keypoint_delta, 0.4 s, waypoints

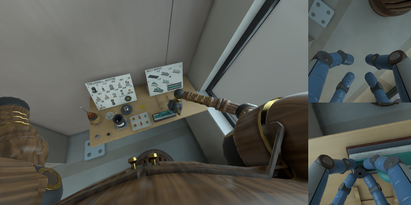R 194 923 475, 0 100 0, -80 0 60, 29, tips 0 -24 178, 24 0 179, 1 24 179, -23 0 179. L -575 625 -218, 0 100 0, 98 0 18, 40, tips 0 30 179, 30 0 179, 0 -29 179, -30 0 179. Base. Head -10 58. Camera 1799, 0 85 53, 100 0 0

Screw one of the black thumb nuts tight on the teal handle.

R500500500504500496495500503t500498499i502500499m499503500r497500499 L500500500505500500496500499t500500500i500500500m500500500r500500500
